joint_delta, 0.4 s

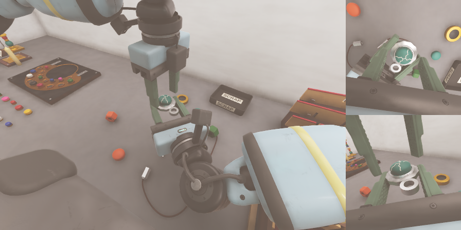R joints 142 0 -117 121 -12 -71 -57, 458 180 904, 66 75 0, 75 -66 1, 50. L joints 156 43 -97 113 115 -94 149, 455 178 942, 1 0 -100, 98 -19 1, 56. Torso joints 252. Base. Head 28 47. Camera 230 37 1152, 60 32 -73, 47 -88 0

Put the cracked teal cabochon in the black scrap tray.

R500500500500500500500485 L492502497505493507502500 B500500500
